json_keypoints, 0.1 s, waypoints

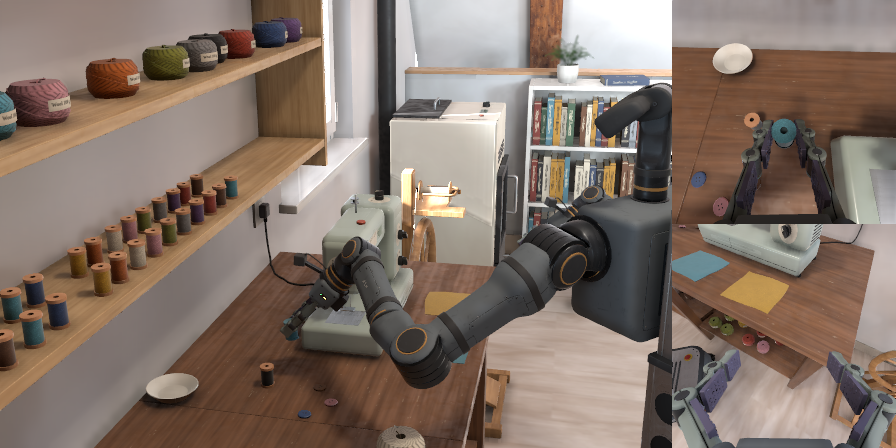R 633 -245 89, 27 75 -60, 95 -30 6, 106. L 532 524 116, 45 51 -73, 75 -66 0, 27. Camera -957 1240 889, 83 -46 -31, -50 -87 -3
{"right": {"points": [600.2, -335.9, 160.8, 572.9, -226.7, 85.4, 693.0, -264.1, 93.0]}, "left": {"points": [477.9, 462.1, 203.9, 549.7, 508.3, 116.4, 514.3, 539.3, 116.3]}}

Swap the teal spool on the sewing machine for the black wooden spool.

{"right": {"points": [599.9, -335.8, 160.8, 572.6, -226.7, 85.3, 692.7, -264.0, 93.1]}, "left": {"points": [477.6, 462.4, 203.8, 539.4, 517.1, 116.1, 524.4, 530.4, 116.0]}}
